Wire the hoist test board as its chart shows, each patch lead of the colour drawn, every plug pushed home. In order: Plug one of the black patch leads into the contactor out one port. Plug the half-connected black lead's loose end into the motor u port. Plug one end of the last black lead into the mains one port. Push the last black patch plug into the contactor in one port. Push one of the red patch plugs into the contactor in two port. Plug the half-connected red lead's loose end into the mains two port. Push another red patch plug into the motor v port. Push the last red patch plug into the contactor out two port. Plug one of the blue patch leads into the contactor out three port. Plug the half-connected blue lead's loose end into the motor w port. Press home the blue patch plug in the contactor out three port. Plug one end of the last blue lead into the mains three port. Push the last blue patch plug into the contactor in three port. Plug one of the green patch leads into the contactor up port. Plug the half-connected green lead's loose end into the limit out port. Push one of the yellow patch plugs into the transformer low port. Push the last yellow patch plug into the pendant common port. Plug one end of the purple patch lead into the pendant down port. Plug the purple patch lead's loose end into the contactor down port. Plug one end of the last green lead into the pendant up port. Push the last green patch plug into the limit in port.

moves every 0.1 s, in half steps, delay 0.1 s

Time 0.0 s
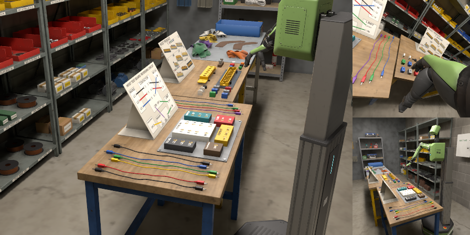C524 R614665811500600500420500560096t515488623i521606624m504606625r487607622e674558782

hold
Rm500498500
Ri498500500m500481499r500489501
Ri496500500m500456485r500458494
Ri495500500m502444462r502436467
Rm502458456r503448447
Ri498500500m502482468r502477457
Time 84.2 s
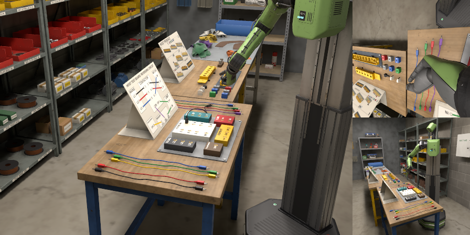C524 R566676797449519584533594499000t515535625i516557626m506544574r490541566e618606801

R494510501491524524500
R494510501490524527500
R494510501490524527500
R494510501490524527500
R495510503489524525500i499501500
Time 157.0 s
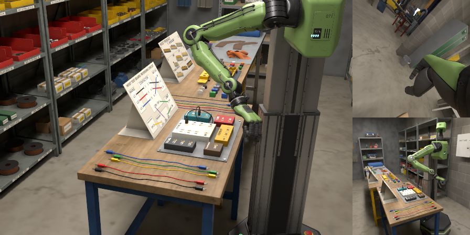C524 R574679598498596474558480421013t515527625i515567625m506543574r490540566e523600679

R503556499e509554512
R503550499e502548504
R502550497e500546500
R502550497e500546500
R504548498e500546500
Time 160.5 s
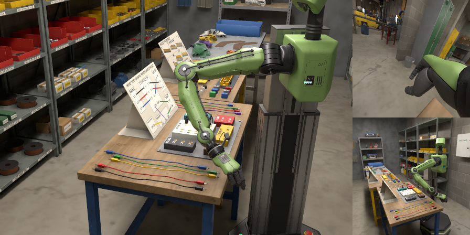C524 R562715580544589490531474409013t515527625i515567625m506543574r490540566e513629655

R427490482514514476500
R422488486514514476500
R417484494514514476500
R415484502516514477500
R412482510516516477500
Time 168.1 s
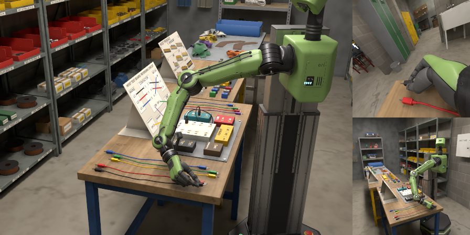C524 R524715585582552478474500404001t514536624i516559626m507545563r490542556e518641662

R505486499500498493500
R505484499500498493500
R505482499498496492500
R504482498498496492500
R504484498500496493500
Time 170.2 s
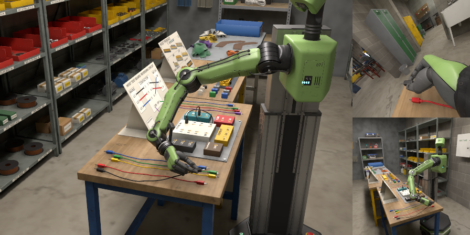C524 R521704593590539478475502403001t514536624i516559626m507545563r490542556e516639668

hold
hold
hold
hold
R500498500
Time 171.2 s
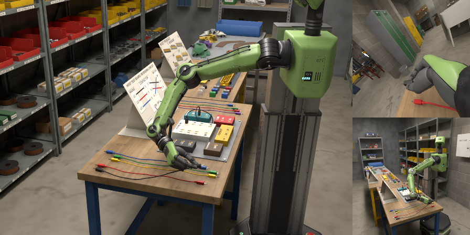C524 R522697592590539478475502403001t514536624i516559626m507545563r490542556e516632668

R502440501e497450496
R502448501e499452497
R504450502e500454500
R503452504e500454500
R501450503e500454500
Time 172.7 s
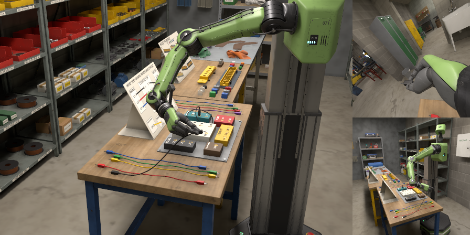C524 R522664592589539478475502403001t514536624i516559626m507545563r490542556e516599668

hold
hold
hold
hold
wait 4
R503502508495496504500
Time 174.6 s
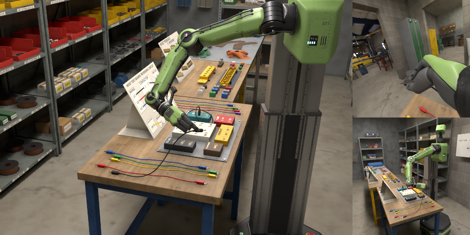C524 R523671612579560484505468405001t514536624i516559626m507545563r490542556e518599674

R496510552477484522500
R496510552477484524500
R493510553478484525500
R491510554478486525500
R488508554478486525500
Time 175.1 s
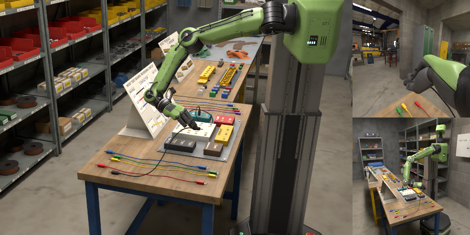C524 R521675626567572481527453416001t514536624i516559626m507545563r490542556e518598677

R488508554480486526500
R485508555482486527500
R483508556481486528500
R482506558479488528500
R483504561480488526500
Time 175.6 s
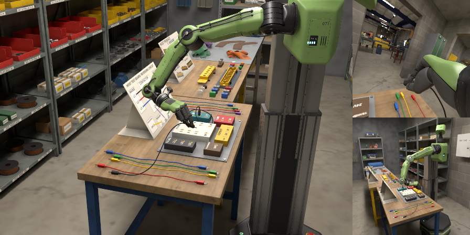C524 R516678640551582474549447431001t514536624i516559626m507545563r490542556e519596681

R483502563480488526500
R482502565478490525500
R485500569477492522500
R490500573476496521500
R497500577474498520500
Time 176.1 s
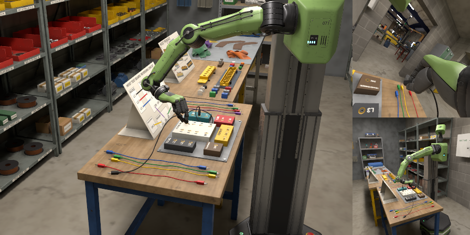C524 R511678657535585461566448446001t514536624i516559626m507545563r490542556e522597688

R504500581473502518500
R512500582474506516500
R518502579477508515500
R520506571479508519500t502512496i502489497r500501500
R515508559484504523500
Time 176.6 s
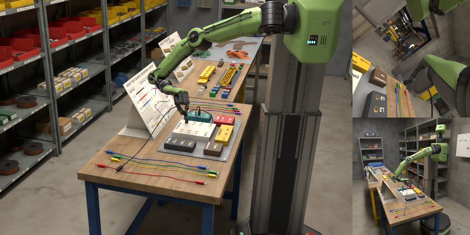C524 R512678677519578441573448455001t514536625i516559626m507545563r490542556e531604698

R509510545487502525500
R498512530494498526500t502513496i502488496
R488514519499494529500t501511496
R480516508502492530500
R477520502503492529500i501489496
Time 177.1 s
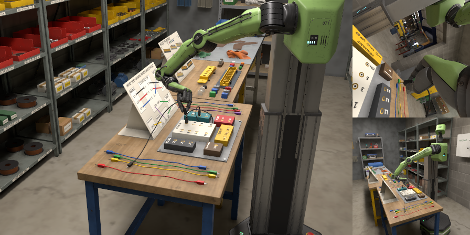C524 R512681686501576435584464460001t515536624i516559626m507545562r490543556e534604702

R478524495505492525500
R479528492506494523500
R482534486508500520500
R485540481508504515500
R489544474506510510500
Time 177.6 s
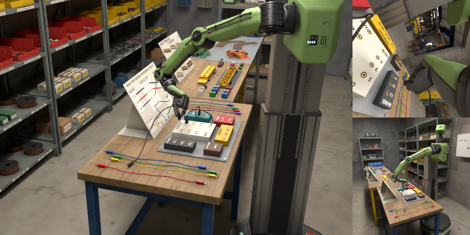C524 R506689684488578438591484462001t515536624i516559626m507545562r490543556e532602701

R491546473505514507500t501513496i502488496
R496544478504516505500t501512497i502489497
R497538480504514502500t501513496i502488496
R498530486502512501500t501512496i502489496
R500520491500508500500t501511496i502488496
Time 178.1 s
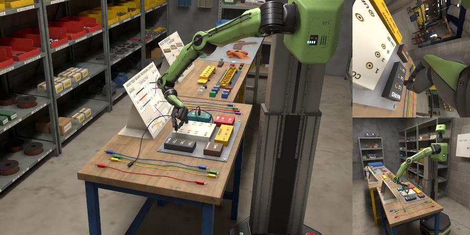C524 R504700678477579444586490451001t515537624i516559626m507545562r490543556e535608700

R500512496500504500500
hold
hold
R500500500500500500500
hold
hold
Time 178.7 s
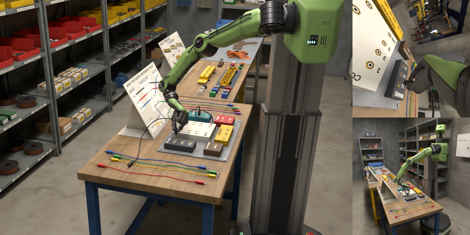C524 R504702677475579444585490448001t515537624i516559626m507545562r490543556e535609700

hold
hold
R501500498
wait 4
R501500498
hold
R499500497498502499500
hold
hold
R500502500
hold
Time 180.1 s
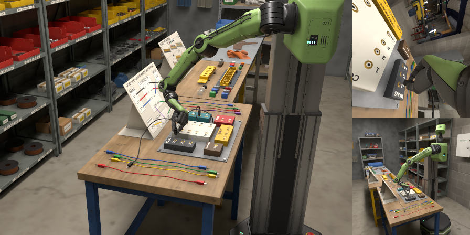C524 R503702677475579444584490447001t515537624i516559626m507545562r490543556e535610699

R499502497
hold
hold
R500500500498500499500
hold
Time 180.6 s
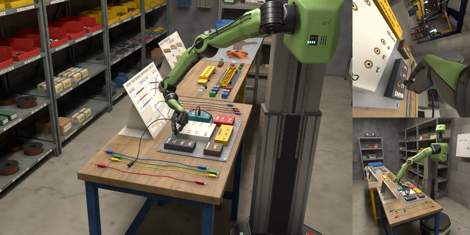C524 R503702676474579444584490447001t515537624i516559626m507545562r490543556e535610699

R501502498
R499502497500500500500
hold
hold
hold
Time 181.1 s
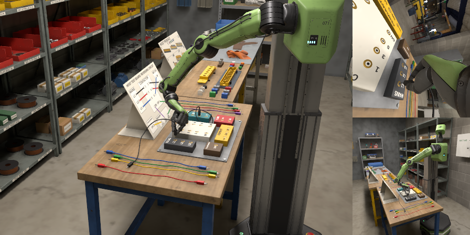C524 R503703676474579444584490447001t515537624i516559626m507545562r490543556e536611699

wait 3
R501500498498502499500
hold
R500500500500500500500
hold
R500500500
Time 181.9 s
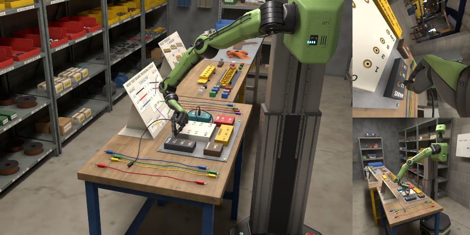C524 R503703676474578444584489446001t515537624i516559626m507545562r490543556e536611699

hold
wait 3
R501502498502496505500
R500506496503492508500
R501506494503494508500
R500506496501500503500
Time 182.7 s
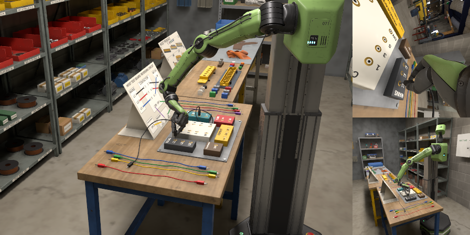C524 R503704675473578444586494449001t515537624i516559626m507545562r490543556e535610699

R500504496
R500504496500502500500
R502504496
R502504496
R501504498500502500500
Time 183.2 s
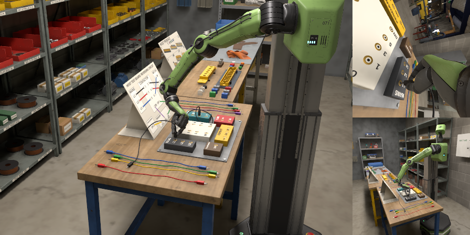C524 R503705674471578444585494448001t515537624i516559626m507545562r490543556e535610699

R500504500
R501504503500502500500
R501504503500502500500
hold
Rt502513496i502485495
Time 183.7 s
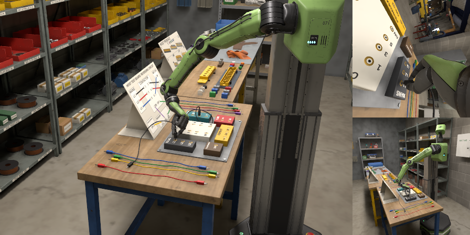C524 R503705675470578445584494446000t514537624i516560626m507545562r490543556e536611699

Rt502515495i502483494
Rt502517494i503481493
Rt503520493i504479492
Rt503522492i504477491
Rt503522491i504476490
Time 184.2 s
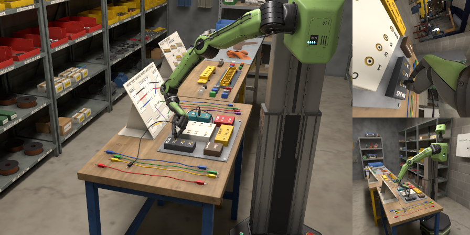C524 R503705675470578445584494446000t514538624i518559626m507545562r490543556e536611699

Ri502475489
Rt503521492i502476490
Rt503516494i503482493
Rt503518493i503480492
Rt504524490i504474488
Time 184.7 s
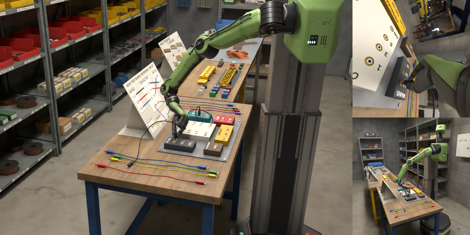C524 R503706675470578445584494446000t514537624i515559626m507545562r490543556e536611699

R498504499502504496500t504526489i505472487
R498508499502508496500t504524490i505475489
R498510499502508496500t504527488i505472486
R498508499t505529486i506469484
R498508499500502500500t505531485i506468483
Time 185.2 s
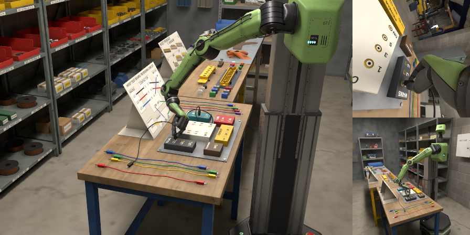C524 R503707674470579447581492443000t514538624i516559626m507545562r490543556e537612699

R498508499500502500500t506531485
R498506499500502500500
hold
R498506499
hold
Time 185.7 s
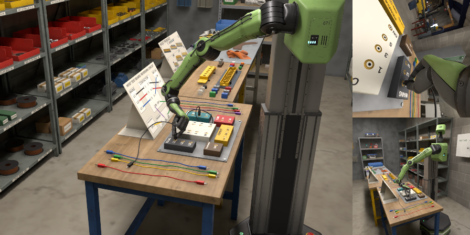C524 R503707674469579447581492442000t513538624i516559626m507545562r490543556e537613699

R497504501t507529486i506469484
R493500501t507528487i505470485
R490496502502498501500
Rt506527488i506472487
Rt504527488
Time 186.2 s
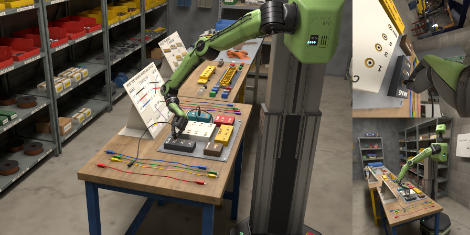C524 R502707675470579447581492442000t516538624i516559626m507545562r490543556e537613699

R497500501
R496500498t503526488
R496502500500502500500
R496504503
R498504504
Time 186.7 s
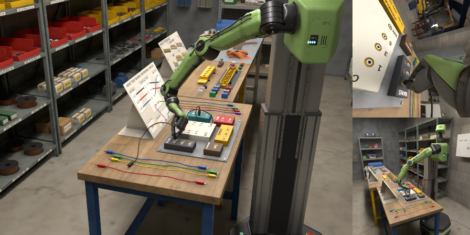C524 R502707675469579447581492441000t515538624i516559626m507545562r490543556e537613698

R498504504500502500500
R496506503
R497506501
Rt503525489i505472487
R496506500
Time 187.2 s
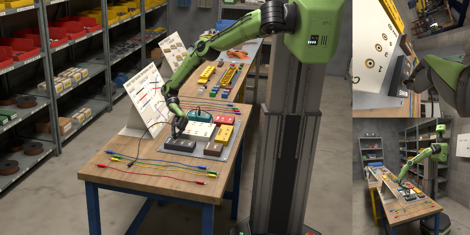C524 R503707675469579447580492441000t515538624i516559626m507545562r490543556e537614698

R496506500
hold
hold
R496502503502500501500t504527488i505469485
R498500504502498501500t505529486i506467483
R498502504
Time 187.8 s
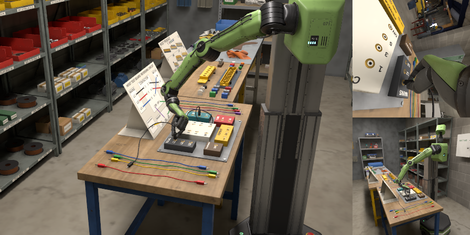C524 R503707675470579447581492441000t514538624i516559626m507545562r490543556e537614698

R498504504501502503500t505530486
R500506504502504501500
R500508504502506501500
R498510504
R497510501
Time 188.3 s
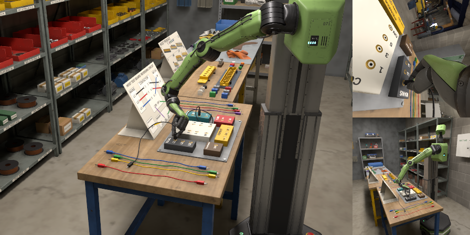C524 R503707675468579447580492440000t513538624i516559626m507545562r490543556e538614698

hold
hold
hold
R494504499502500501500
R492502498502498501500
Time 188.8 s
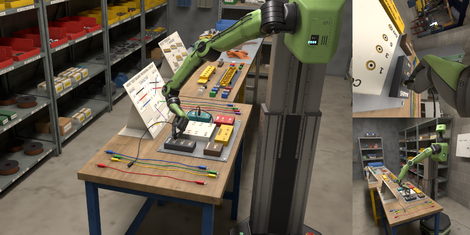C524 R503707675468579447580492440000t513538624i516559626m507545562r490543556e538614698

R494506499502500501500
R496510500502502501500
R496510503502504501500
R496512503502504501500
R496514500
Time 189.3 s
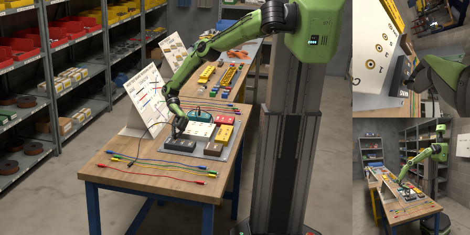C524 R503708675468579447579492439000t513538624i516559626m507545562r490543556e538615698

R495512497
R494508499503502499500t505530485
R496508500
R496508500502502501500
hold
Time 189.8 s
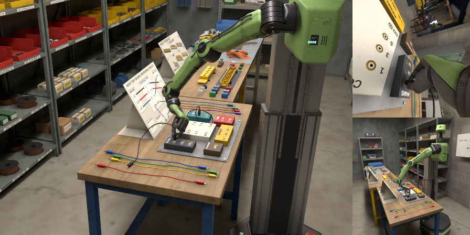C524 R503709675467579448578492438000t513538624i516559626m507545562r490543556e538615698

hold
R496510500502502501500
R496512500500506500500
hold
hold
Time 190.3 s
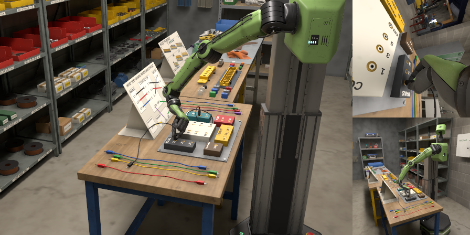C524 R503709675467579448577491437000t512539623i515560626m507545562r490543556e539617697

R494504499502498501500
R494498499502494501500t505522491i505474489
R494498499t501508497i501491497
Rt499499500i500501500
Rt499498500i500502500
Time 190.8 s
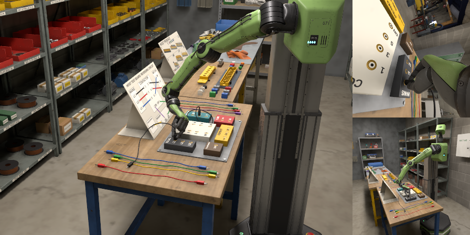C524 R502709675468579448578491439000t513539623i515562626m507545562r490543556e538615698

Rt499496500i500502500
R496500498t499496500i499502500
Rt501491500i500505499m500499505r500498504
Rt502492501m500499504r500499505
Ri500502499m500499508r500499505
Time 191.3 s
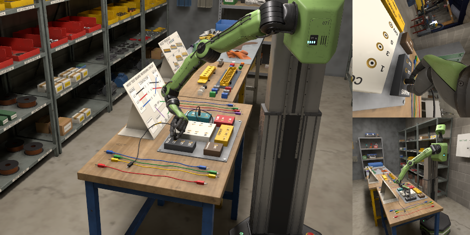C524 R502709675467579448579492439011t513530624i515568626m507544566r490542559e538615698

Rt502497501i500499500m500500505r500499505
Ri500498500m500500503r500499505
R503496504501498498500i500498500m500500502r500499504
R503490508503498495500m500500502
R505484512504496493500
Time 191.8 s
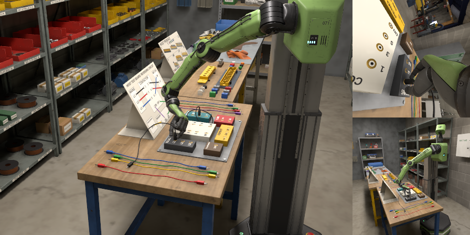C524 R502708676469580449579491439013t515527625i515567625m507543571r490541566e538614698

R509480513505494491500m500500502
R510476516505494489500m500500502
R511472519504494488500
R511470522502494487500
R513470522502494487500
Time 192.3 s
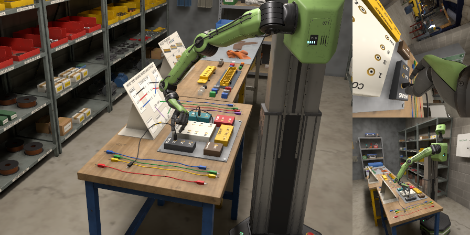C524 R505702680479584450581486442013t515527625i515567625m507543574r490541566e535608701

R513468522501492489500
R515466523501492489500
R515466523499494488500
R515466523497494489500
R514466525494494490500
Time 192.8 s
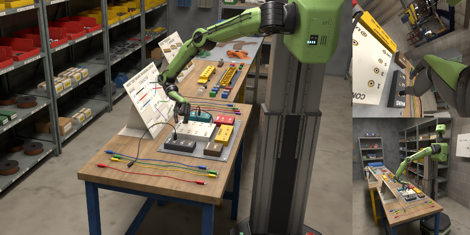C524 R509693686490586449582478447013t515527625i515567625m507543574r490541566e534602703

R514468525493496492500
R514470521491498491500
R512474511491498491500
R507490486497504485500
R502508456504508479500
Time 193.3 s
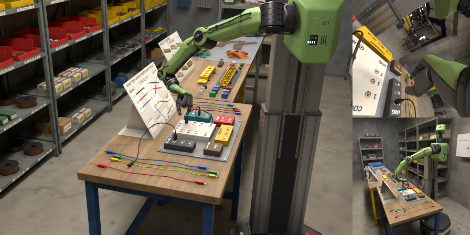C524 R512687689499583444580467450013t515527625i515567625m507543574r490541566e534603703

R497518431508512475500
R496522419509514473500
R495522412512516472500
R495520408515516471500
R495516403515516471500
